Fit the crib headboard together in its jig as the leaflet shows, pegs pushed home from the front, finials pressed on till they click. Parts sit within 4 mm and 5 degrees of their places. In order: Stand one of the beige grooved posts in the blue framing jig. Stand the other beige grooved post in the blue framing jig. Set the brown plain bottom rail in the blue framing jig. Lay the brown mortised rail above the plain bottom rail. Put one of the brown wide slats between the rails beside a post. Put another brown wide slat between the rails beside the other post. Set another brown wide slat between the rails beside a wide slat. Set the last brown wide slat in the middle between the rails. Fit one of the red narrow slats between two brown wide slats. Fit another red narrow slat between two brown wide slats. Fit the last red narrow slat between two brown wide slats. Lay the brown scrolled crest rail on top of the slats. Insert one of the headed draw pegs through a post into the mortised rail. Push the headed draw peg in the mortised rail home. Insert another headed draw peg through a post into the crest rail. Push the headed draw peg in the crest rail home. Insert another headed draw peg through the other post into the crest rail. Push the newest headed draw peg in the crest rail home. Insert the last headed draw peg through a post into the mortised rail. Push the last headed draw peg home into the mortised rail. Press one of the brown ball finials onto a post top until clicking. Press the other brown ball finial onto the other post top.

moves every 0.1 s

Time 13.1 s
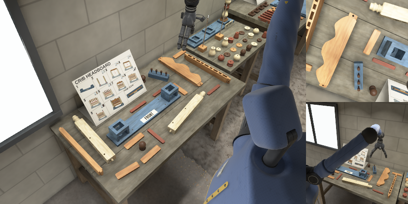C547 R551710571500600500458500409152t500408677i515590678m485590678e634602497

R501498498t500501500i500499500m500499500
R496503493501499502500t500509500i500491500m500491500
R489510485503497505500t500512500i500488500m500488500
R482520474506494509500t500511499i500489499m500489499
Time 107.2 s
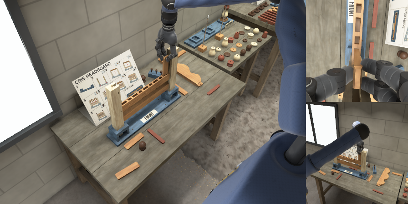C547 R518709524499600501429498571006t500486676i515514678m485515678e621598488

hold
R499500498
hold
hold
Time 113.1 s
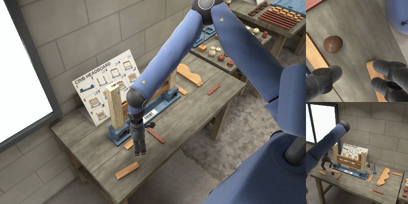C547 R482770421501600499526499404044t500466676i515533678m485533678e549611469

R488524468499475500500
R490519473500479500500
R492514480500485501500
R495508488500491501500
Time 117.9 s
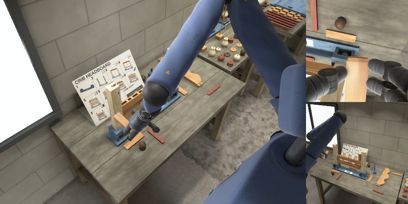C547 R479727418471591528440506420029t500474676i515525677m485525677e561586461

hold
hold
B499505500
B497517500
B495532500
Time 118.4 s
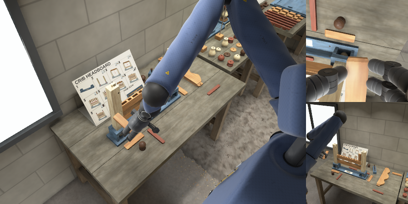C547 R478727416471591528441506420029t500474676i515525677m485525677e558586458

B494541500
B494541500
B495532501
B498516501
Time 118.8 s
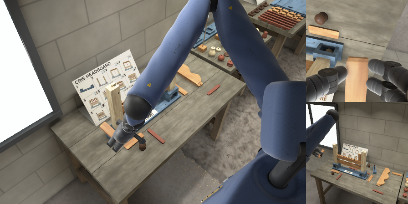C547 R466727404472591529441507420029t500474676i515525677m485525677e547586447

hold
hold
hold
hold
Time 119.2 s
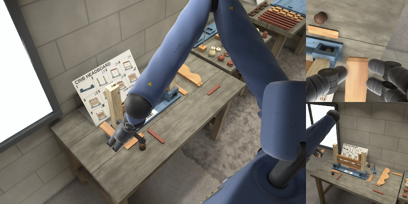C547 R466727405471591528441506420029t500474676i515525677m485525677e546586447

hold
hold
hold
hold
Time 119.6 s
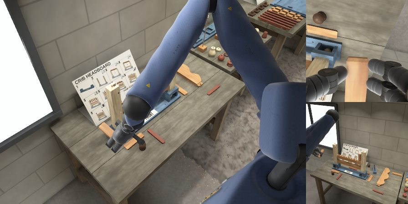C547 R465727404471591528441506420029t500474676i515525677m485525677e546586447

R504490507500505503500
R507480517499510507500
R512468528498515511500
R515462536498519513500e552486515
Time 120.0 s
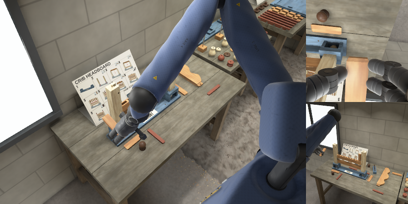C547 R467722409468590530433501426029t500474676i515525677m485525677e556583451

R515462538498522515500e550485511
R513467536498524516500
R511474532495523517500
R508481528492521518500
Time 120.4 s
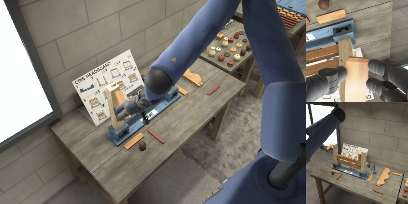C547 R473706427459583538414478455029t500474676i515525677m485525677e576579456

R508487526489517519500e554519527
R508490524487515520500
R507492522485513521500
R506494521484513521500
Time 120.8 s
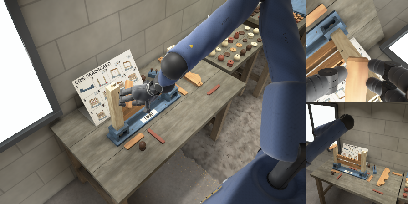C547 R476702437445576534417448482029t500474676i515525677m485525677e599589468

R505496520484513521500e564547527
R504498518485513521500e561549524
R504499517485513522500e558553520
R504500518484513522500e558557517
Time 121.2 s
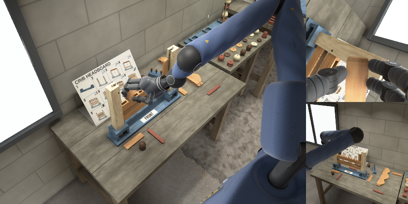C547 R477701446430565530435425512029t500474676i515525677m485525677e622607478

R504501518484513522500e554557513
R503501516485513522500
R502502515485513522500
R502502514485512522500
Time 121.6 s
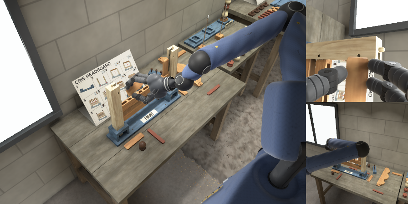C547 R478701454419549531465416542029t500474676i515525677m485525677e640628483

R502502515485512522500e537559502
R502503515484513522500e531555500
R502502514484513522500e525554499
R502502514485513522500e522558498
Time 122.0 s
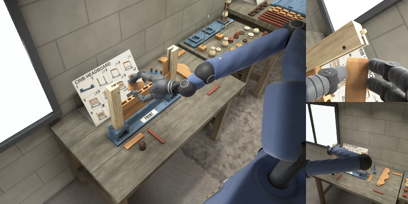C547 R479702461413532538500424565029t500474676i515525677m485525677e651649484

R501502515485513522500e514559498
R501503515485513523500e506558498
R500500514485513523500e496555501
R501503514486513522500e489558500
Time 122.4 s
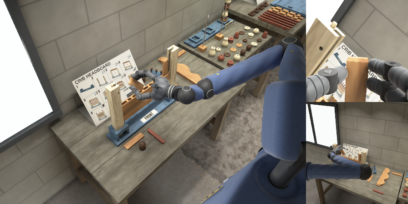C547 R480703468415517549534446577029t500474676i515525677m485525677e653669484

R500502514486514522500e480560499
R500501515486514523500e470559500
R500501514486514522500
R499502513487513520500
